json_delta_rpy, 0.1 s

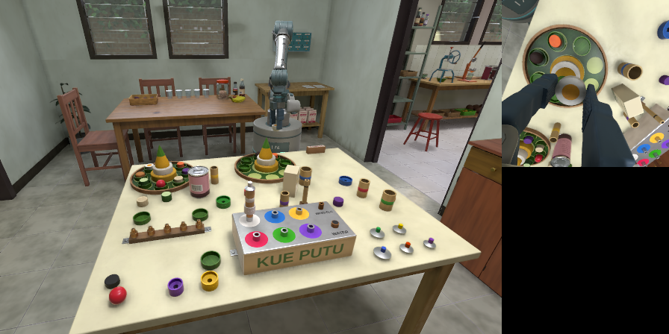R 455 -33 261, 6 4 -100, 85 52 7, 46. Base. Camera 1794 -158 694, -89 -1 -45, -2 100 1

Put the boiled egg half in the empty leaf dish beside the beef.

{"arm": {"position": {"x": -8.3, "y": -21.3, "z": -5.0}, "grip": 0.50}}
